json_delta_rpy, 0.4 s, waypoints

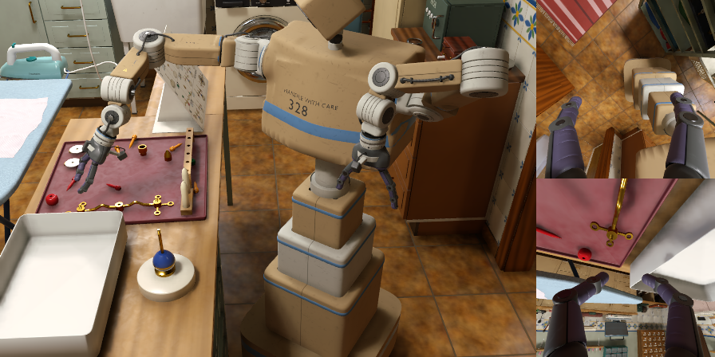R 520 -546 937, 49 -32 -81, 55 83 0, 48, tips 0 -33 146, 0 32 146. L 261 227 1041, 0 0 -100, 0 -100 0, 126, tips 0 75 146, 0 -74 147. Base. Camera 1328 645 1894, -68 -45 -58, -55 84 -1

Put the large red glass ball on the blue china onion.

{"right": {"position": {"x": -4.1, "y": -138.8, "z": -70.2}, "rotation": {"roll": -2.3, "pitch": -3.2, "yaw": -11.5}, "thumb": {"thumb_x": 0.0, "thumb_y": -0.2, "thumb_z": 0.0}, "index": {"index_x": 0.0, "index_y": 0.3, "index_z": 0.1}}, "left": {"position": {"x": -0.1, "y": -0.2, "z": -0.2}}, "base": {"forward": 0.0, "left": 0.1, "turn_left": 0.0}}
